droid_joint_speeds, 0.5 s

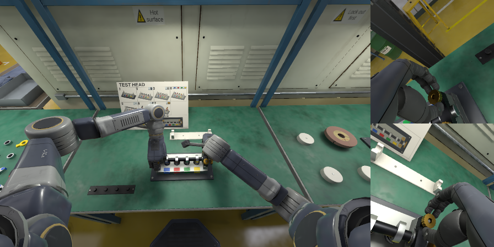R joints 45 33 -88 111 3 -89 59, 451 -104 123, 0 1 -100, 99 -15 0, 22, tips 13 27 124, 24 64 125, 6 64 125, -10 43 56, -22 41 51. L joints 25 76 -102 74 108 -98 -129, 393 126 121, 1 0 -100, 100 3 1, 21, tips 17 -28 124, 24 -64 125, 6 -65 125, -10 -43 56, -22 -42 51. Torso joints 652. Base. Camera 112 -1 711, 66 -1 -76, -2 -100 0

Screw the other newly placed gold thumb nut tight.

[0.49, 0.44, -0.24, -0.05, 1.13, 0.87, -1.40, 0.67, 0.001, -0.009, 0.001, 0.000, 0.009, 0.000, 0.000, 0.010, 0.000, 0.000, -0.003, 0.013, 0.000, -0.003, 0.010, 0.51, -0.13, 0.08, 0.27, 0.08, 0.52, 1.00, 0.70, 0.000, 0.007, 0.000, 0.000, -0.008, 0.000, 0.000, -0.009, 0.000, 0.001, 0.001, 0.003, -0.001, 0.003, 0.006, -0.001, 0.000, 0.000, 0.000]
